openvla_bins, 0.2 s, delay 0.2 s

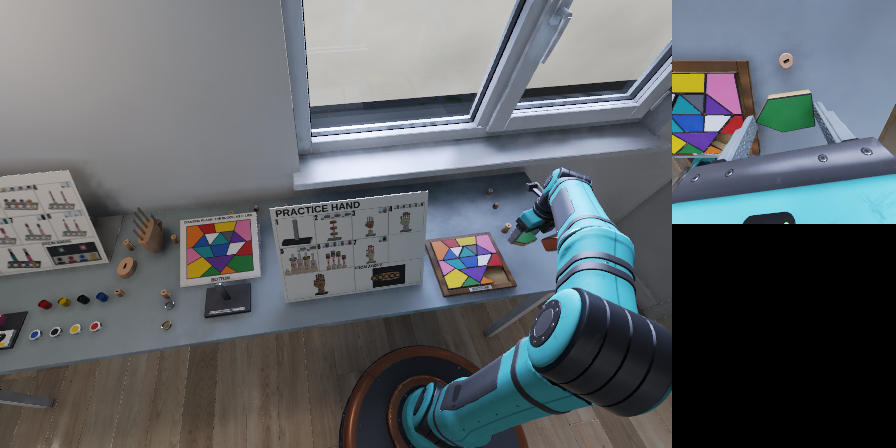R 587 35 986, 0 58 82, 93 -30 21, 79. Camera 898, 1 -58 -82

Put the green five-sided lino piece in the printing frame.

107 151 119 129 136 137 176
